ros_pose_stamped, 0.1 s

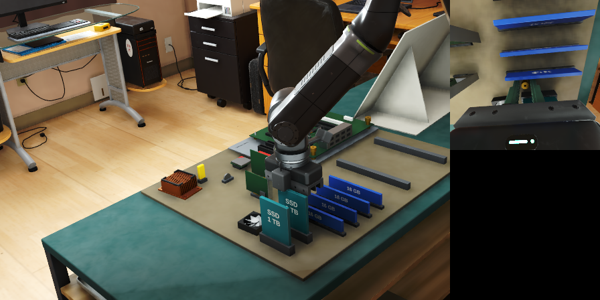R 460 217 28, 0 0 -100, -100 1 0, 22. Base. Camera -230 970 670, 69 -58 -43, -68 -73 -10
pose: {position: {x: 0.4601, y: 0.2171, z: 0.0280}, orientation: {x: 0.703, y: -0.711, z: 0.001, w: 0.000}}
gripper: {position: 0.0221}
base: {forward: 0.0000, left: 0.0000, turn_left: 0.000}

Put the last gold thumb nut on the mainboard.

pose: {position: {x: 0.4600, y: 0.2172, z: 0.0282}, orientation: {x: 0.703, y: -0.711, z: 0.001, w: 0.000}}
gripper: {position: 0.0000}
base: {forward: 0.0000, left: 0.0001, turn_left: 0.000}
